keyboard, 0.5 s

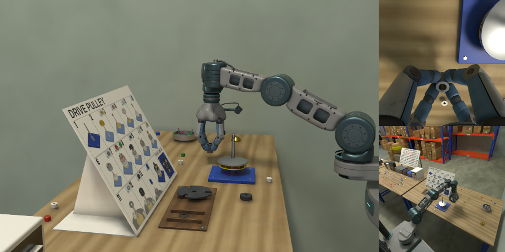R 79 399 1556, 0 100 0, -80 -1 -60, 15, tips 0 -16 157, 17 0 157, 0 19 157, -17 0 157. Base. Camera 473, 0 21 98, 100 -1 0

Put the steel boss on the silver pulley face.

> d61 r93 s71 x15
